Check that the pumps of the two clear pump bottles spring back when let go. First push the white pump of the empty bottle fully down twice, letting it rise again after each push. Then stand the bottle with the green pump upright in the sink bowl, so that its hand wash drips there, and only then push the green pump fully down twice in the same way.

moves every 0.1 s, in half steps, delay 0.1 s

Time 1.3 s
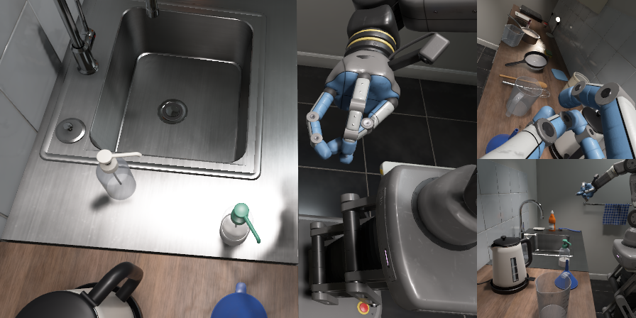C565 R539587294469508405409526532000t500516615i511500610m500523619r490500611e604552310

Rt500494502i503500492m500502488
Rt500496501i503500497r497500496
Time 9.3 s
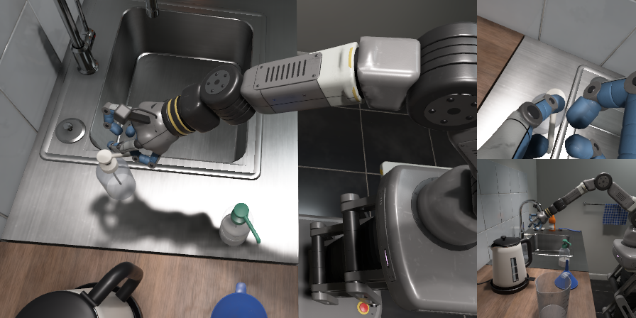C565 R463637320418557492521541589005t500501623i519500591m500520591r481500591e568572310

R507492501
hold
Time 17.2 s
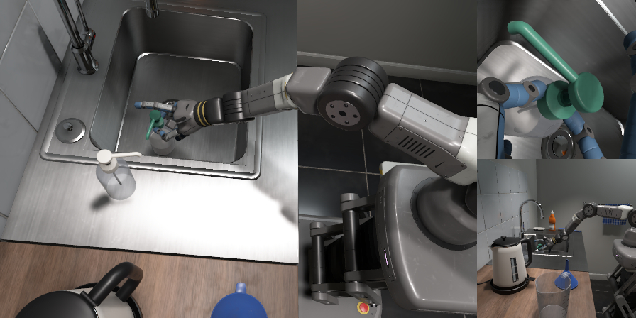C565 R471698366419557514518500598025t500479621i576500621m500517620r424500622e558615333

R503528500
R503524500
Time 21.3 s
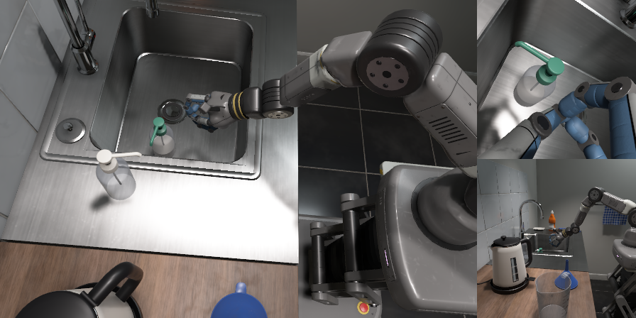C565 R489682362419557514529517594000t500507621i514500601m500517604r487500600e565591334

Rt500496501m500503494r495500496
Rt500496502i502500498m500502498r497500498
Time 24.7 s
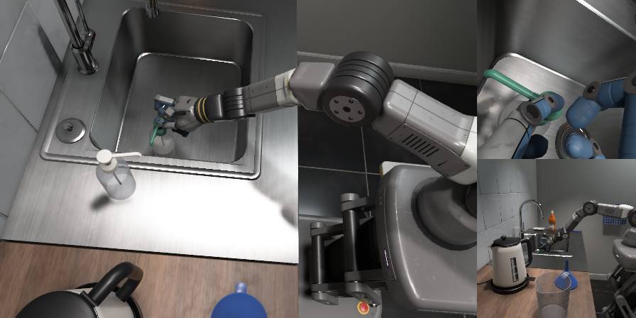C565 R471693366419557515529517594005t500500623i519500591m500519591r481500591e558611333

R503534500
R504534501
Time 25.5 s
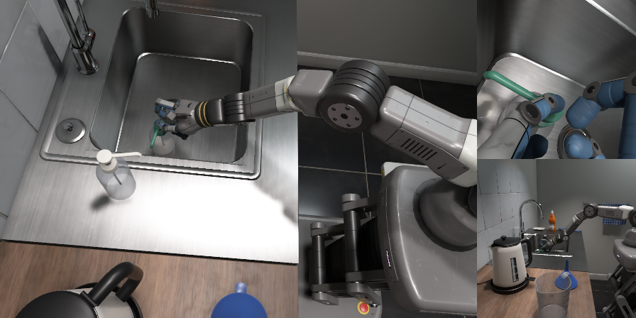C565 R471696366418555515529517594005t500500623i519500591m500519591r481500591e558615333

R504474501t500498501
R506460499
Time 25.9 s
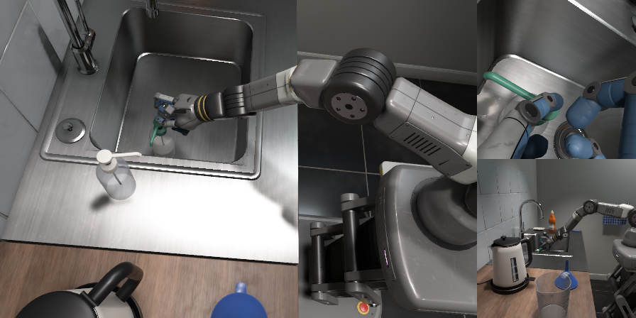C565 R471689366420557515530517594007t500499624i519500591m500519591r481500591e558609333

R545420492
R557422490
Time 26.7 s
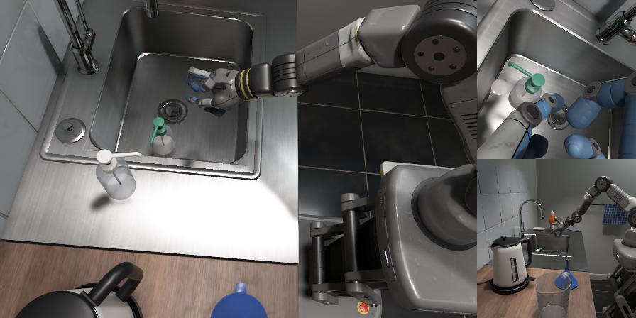C565 R492661362419557515530517594006t500500623i519500591m500519591r481500591e573575329

hold
hold
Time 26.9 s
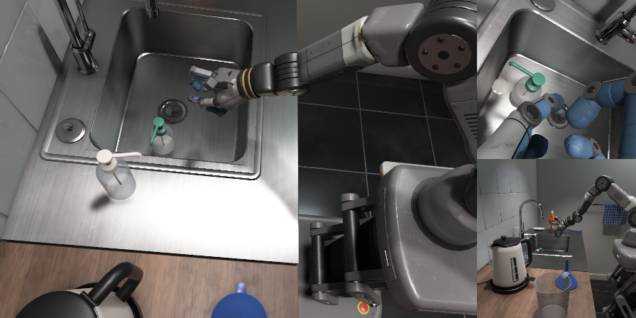C565 R492661362420557515530517594006t500500623i519500591m500519591r481500591e573575329

Rr500500501
Rt500490504i503500510m500503510r497500510
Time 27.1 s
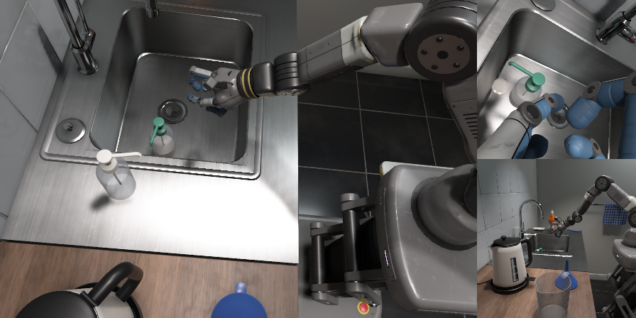C565 R492661362420558515530517594006t500500623i519500591m500519591r481500591e573575329

Rt500466507i517500526m500517526r483500526
Rt500444504i539500532m500539532r461500532
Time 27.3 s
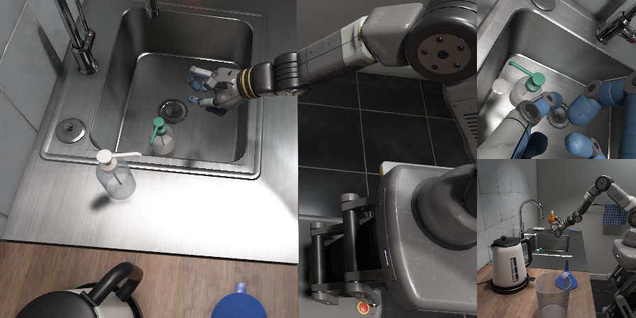C565 R492661362420557515530517594013t500494626i521500597m500521597r479500597e573575329

Rt500441496i548500521m500547521r453500521
Rt500458493i535500508m500535508r466500508
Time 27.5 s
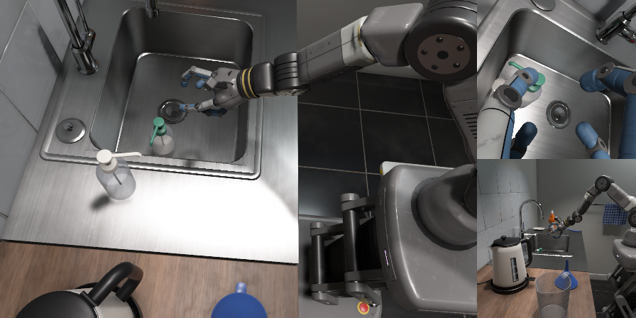C565 R492661362420558515530517594072t500458631i544500622m500544622r456500622e573575329

Rt500479494i520500499m500520499r480500499
hold
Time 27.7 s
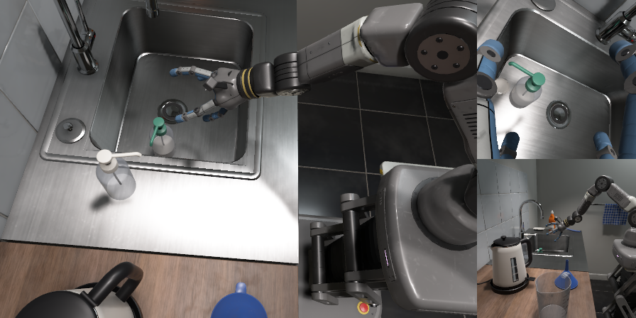C565 R492661362420558515530517594123t500431625i567500624m500567624r433500624e573575329

hold
hold
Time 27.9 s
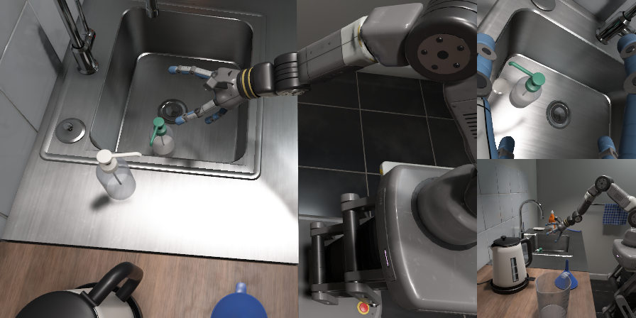C565 R492661362420557515530517594126t500428624i572500623m500572624r428500623e573575329

hold
hold
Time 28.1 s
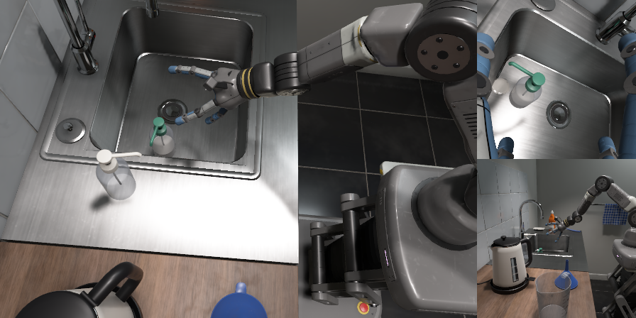C565 R492661362420558515530517594126t500427624i572500623m500572623r427500623e573575329

hold
hold
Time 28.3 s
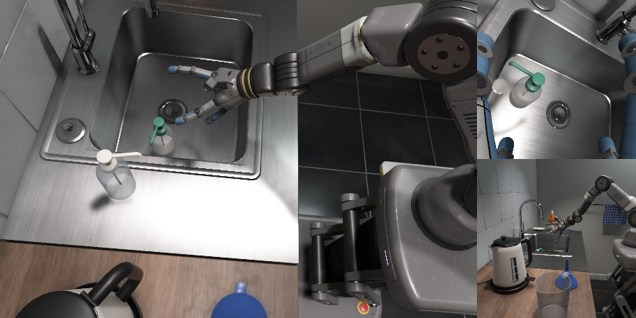C565 R492661362420558515530517594126t500427624i572500623m500572623r427500623e573575329

hold
hold
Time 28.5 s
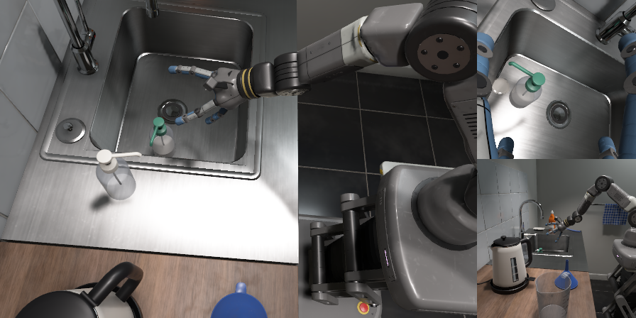C565 R492661362420557515530517594126t500427624i572500623m500572623r427500623e573575329

hold
hold
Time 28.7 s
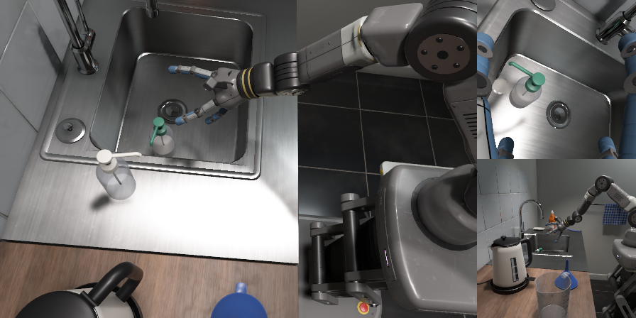C565 R492661362420558515530517594126t500427624i572500623m500572623r427500623e573575329

hold
hold
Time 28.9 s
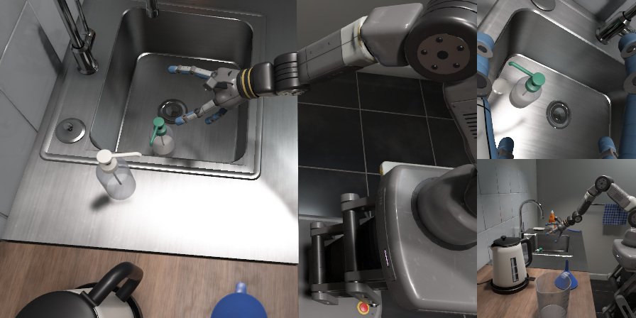C565 R492661362420558515530517594126t500427624i572500623m500572623r427500623e573575329

hold
hold
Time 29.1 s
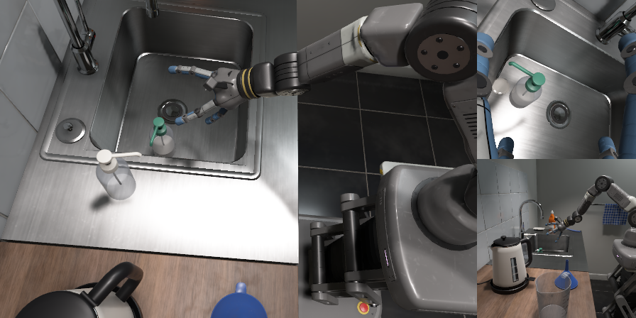C565 R492661362420558515530517594126t500427624i572500623m500572623r427500623e573575329

done
